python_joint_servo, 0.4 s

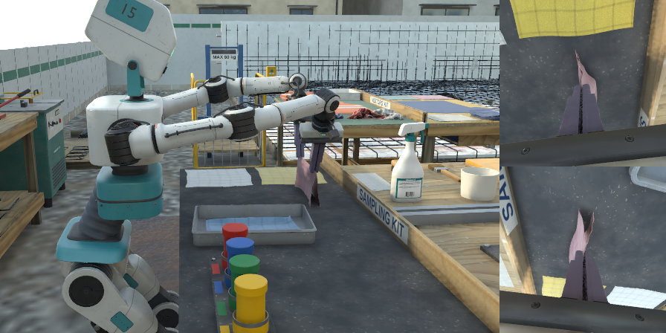R joints 100 6 -91 34 -62 85 -61, 625 -15 131, -1 43 -90, -100 0 1, 2. L joints 106 19 -106 39 -59 91 -71, 626 183 132, 0 -23 -97, 100 -1 0, 2. Torso joints 266. Base. Camera 180 -1650 558, 14 96 -24, 99 -14 0
right.servo_j([1.738, 0.098, -1.593, 0.594, -1.080, 1.492, -1.060])
right.gripper.move(0.002)
left.servo_j([1.857, 0.330, -1.854, 0.689, -1.030, 1.587, -1.233])
left.gripper.move(0.002)
torso.move(0.266)
base.move(0.000, 0.000, 0.000)

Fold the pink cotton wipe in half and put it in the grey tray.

right.servo_j([1.783, 0.137, -1.577, 0.666, -1.068, 1.523, -1.006])
right.gripper.move(0.000)
left.servo_j([1.912, 0.358, -1.841, 0.752, -1.023, 1.620, -1.185])
left.gripper.move(0.000)
